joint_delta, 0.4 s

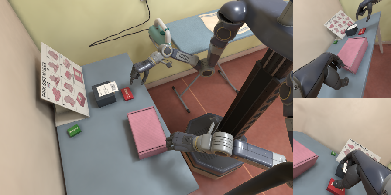R joints 53 11 -30 108 43 -56 -26, 540 -277 144, 52 19 -84, 84 5 53, 40, tips 15 5 125, 15 77 126, 6 44 74, -10 40 66, -21 39 60. L joints 60 62 -84 104 70 -56 -3, 495 127 139, 6 -16 -99, -73 67 -15, 38, tips 15 -20 124, 21 -72 125, 4 -75 125, -13 -75 122, -27 -77 109. Torso joints 579. Base. Camera 724 384 954, -20 -55 -81, -92 38 -3

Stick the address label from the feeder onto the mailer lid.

R510497513441536601409479t500517500i500490500m500500500r500500501l500500500 L354556544315659481253502t500501500i500498500m500500500r500500500l500500500 B500500500
